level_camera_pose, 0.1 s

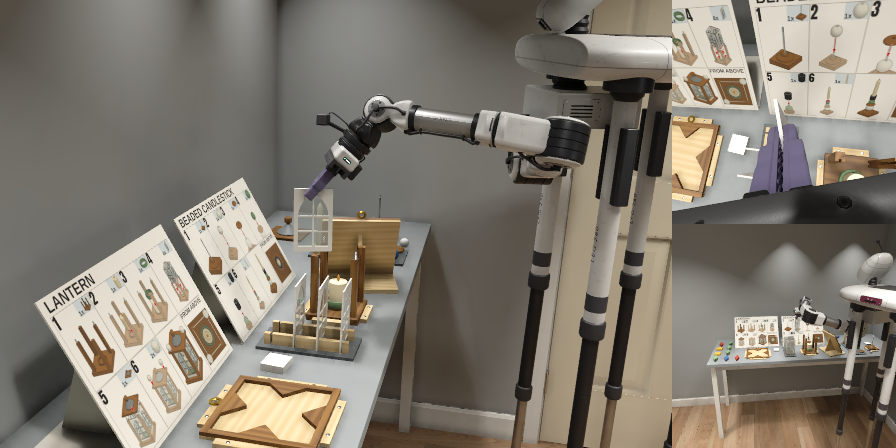R -43 355 1435, -65 76 -6, -8 1 100, 2. Base. Camera 672, 1 28 96, 100 -3 0
R489589609435576494492501600002 B500500500

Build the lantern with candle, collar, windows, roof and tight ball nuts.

R497586615436576511517500599000
